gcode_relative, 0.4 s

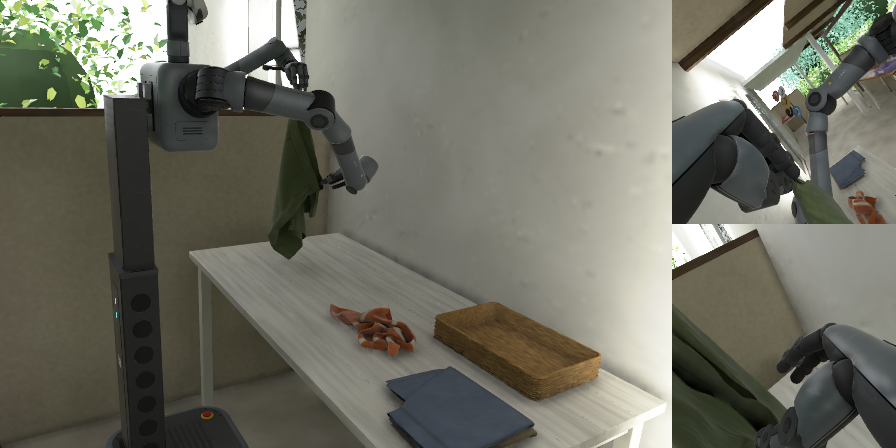R 590 25 1169, -55 69 -47, 78 62 -1, 60, tips 17 8 124, 27 85 125, 6 85 125, -16 85 121. L 511 134 1495, -8 -57 -82, 10 81 -57, 0, tips 11 -41 122, 23 -47 124, 6 -49 125, -13 -48 121. Base. Camera -393 -1690 1548, 50 83 -27, 86 -50 4

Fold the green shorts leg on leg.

T1 G91 G1 X-2.8 Y-10.1 Z-0.2 A0.3 B0.4 C-3.0 S52.4
T1 M100 (thumb) 0.1 4.9 0.0
T1 M100 (index) -0.2 -3.9 0.0
T1 M100 (middle) 0.0 -5.8 0.2
T1 M100 (ring) 0.3 -5.1 0.0
